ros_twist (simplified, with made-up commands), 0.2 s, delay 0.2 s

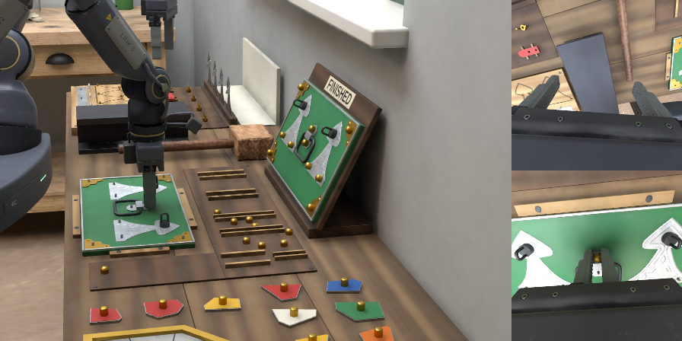R 395 34 23, 0 0 -100, 33 -94 0, 12. L 329 450 228, 0 0 -100, 0 -100 0, 110. Base. Camera 775 -1411 590, -12 94 -32, 99 13 1

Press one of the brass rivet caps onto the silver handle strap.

right_twist: {linear: {x: 0.002, y: 0.001, z: 0.023}, angular: {x: -0.01, y: 0.00, z: 0.01}}
right_gripper: {position: 0.000}
left_twist: {linear: {x: 0.002, y: 0.000, z: -0.001}, angular: {x: 0.00, y: 0.00, z: 0.00}}
left_gripper: {position: 0.110}
cmd_vel: {linear: {x: 0.000, y: 0.000}, angular: {z: 0.00}}
